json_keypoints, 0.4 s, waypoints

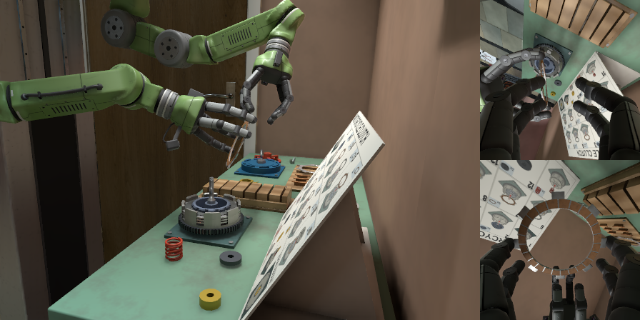R 445 43 191, 82 42 -38, -56 71 -43, 118, tips 18 -68 148, 18 67 147, -18 61 149, -18 -61 149. L 474 106 235, -4 -49 -87, 87 41 -27, 39, tips 19 28 146, 18 -28 147, -18 -28 147, -18 27 146. Base. Camera 727 -634 306, -37 90 -23, 92 39 2
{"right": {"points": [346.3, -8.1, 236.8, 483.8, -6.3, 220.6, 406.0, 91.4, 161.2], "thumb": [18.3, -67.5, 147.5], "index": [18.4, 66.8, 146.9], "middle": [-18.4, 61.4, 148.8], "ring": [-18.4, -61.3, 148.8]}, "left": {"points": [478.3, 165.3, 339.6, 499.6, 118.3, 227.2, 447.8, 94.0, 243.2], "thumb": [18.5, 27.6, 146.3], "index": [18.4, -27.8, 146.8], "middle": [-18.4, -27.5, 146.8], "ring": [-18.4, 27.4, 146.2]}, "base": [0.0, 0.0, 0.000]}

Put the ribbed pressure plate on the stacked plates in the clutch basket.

{"right": {"points": [363.3, -16.9, 259.4, 483.4, -18.3, 197.7, 399.7, 62.9, 156.8], "thumb": [18.3, -64.0, 148.4], "index": [18.4, 61.3, 148.4], "middle": [-18.4, 61.9, 148.8], "ring": [-18.4, -61.0, 148.9]}, "left": {"points": [573.8, 201.6, 260.6, 601.1, 181.6, 141.5, 544.4, 161.4, 147.3], "thumb": [18.5, 28.0, 146.2], "index": [18.4, -28.7, 146.7], "middle": [-18.4, -28.2, 146.5], "ring": [-18.4, 28.0, 146.1]}, "base": [0.1, 0.0, 0.000]}
